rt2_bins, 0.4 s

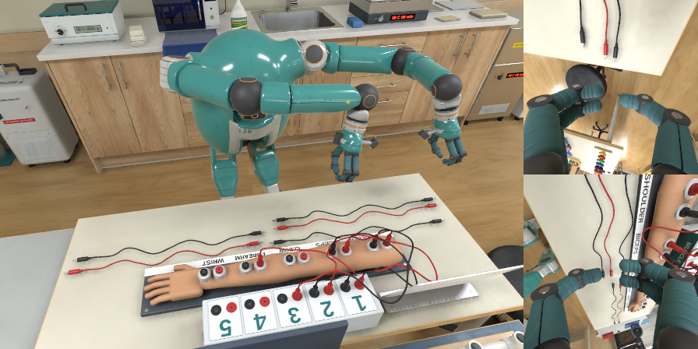R 492 131 160, 18 -27 -95, 96 -16 23, 21, tips 0 -20 129, 12 19 130, -12 19 130. L 535 480 156, 24 18 -95, -96 15 -22, 21, tips 0 20 130, 12 -18 130, -12 -18 131. Base. Camera 1054 -301 780, -70 25 -67, 34 94 -1

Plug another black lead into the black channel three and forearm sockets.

0 128 128 128 128 128 128 212 128 128 128 128 128 128 128 128 128 128 128 128 128 128 128 212 128 128 128 128 128 128 128 128 128 121 85 125
